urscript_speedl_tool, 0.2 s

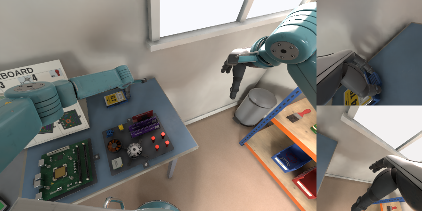R 222 307 340, 0 100 0, 10 0 100, 96, tips 15 -12 123, 21 106 124, 4 106 125. L -171 560 531, -2 100 -1, 43 0 -90, 38, tips 15 -15 124, 22 -57 126, 4 -79 125. Base. Head 6 52. Camera 577, 0 78 62, 100 0 0

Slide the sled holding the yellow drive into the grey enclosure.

speedl(in_tool([0.000, 0.000, 0.000, 0.00, 0.00, 0.00]), a=5) # right
rq_move(0) # right
set_thumb([0.000, 0.000, 0.000]) # right
set_index([0.000, 0.000, 0.000]) # right
set_middle([0.000, 0.000, 0.000]) # right
speedl(in_tool([-0.007, 0.003, -0.086, 0.00, -0.45, 0.04]), a=5) # left
rq_move(194) # left
set_thumb([0.000, 0.000, 0.000]) # left
set_index([0.000, 0.000, 0.000]) # left
set_middle([0.000, 0.000, 0.000]) # left
set_base([0.000, 0.000, 0.00])
set_head([0.00, 0.00])
